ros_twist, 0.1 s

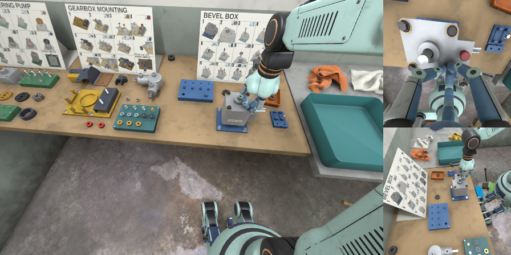R 395 -1 141, 0 -1 -100, -51 -86 0, 7, tips 0 -11 146, 12 1 146, -7 10 146. Camera 48 210 560, 53 0 -85, 0 -100 0

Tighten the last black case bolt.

twist: {linear: {x: 0.000, y: 0.000, z: 0.000}, angular: {x: 0.00, y: 0.00, z: 0.00}}
gripper: {position: 0.016}
thumb: {thumb_x: 0.000, thumb_y: 0.000, thumb_z: 0.000}
index: {index_x: -0.012, index_y: 0.018, index_z: -0.001}
middle: {middle_x: -0.011, middle_y: -0.018, middle_z: 0.001}
